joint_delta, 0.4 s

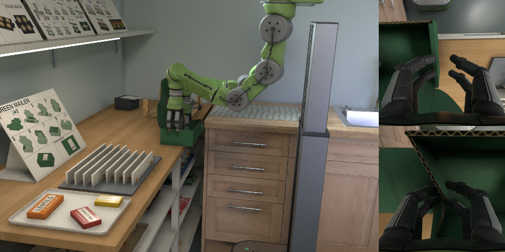R joints -10 1 31 66 138 123 55, 500 -120 899, -2 1 -100, -4 100 1, 0, tips 18 -1 143, 18 14 141, -18 4 143, -18 -10 145. L joints -12 4 27 81 122 146 41, 497 104 972, 1 -2 -100, 4 100 -2, 25, tips 18 23 147, 18 -19 143, -18 -20 145, -18 23 146. Torso joints 846. Base. Camera 81 1855 1477, 19 -95 -27, -98 -20 2

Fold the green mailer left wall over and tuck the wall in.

R501504499496501499499500t501511494i500484493m500486492r500514494 L497495520491469529487508t500500500i500491506m500495503r500500500 T499 B500500500
